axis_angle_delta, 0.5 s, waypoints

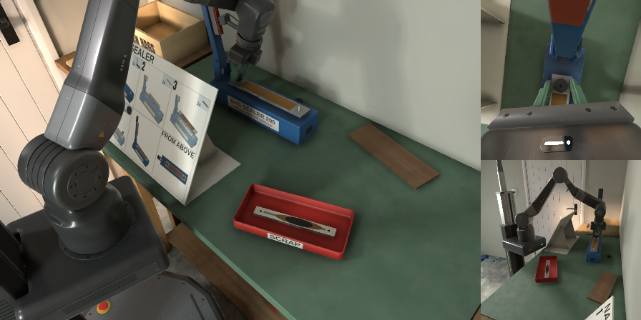R 572 286 104, -17 29 -94, 87 50 0, 37. Base. Camera 144 -604 736, 29 64 -71, 87 -48 -7

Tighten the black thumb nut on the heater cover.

position: 0.1 0.0 0.0; rotation: 0.02 0.04 1.00 12.6; gripper: 2.1
base: 0.0 0.0 0.0
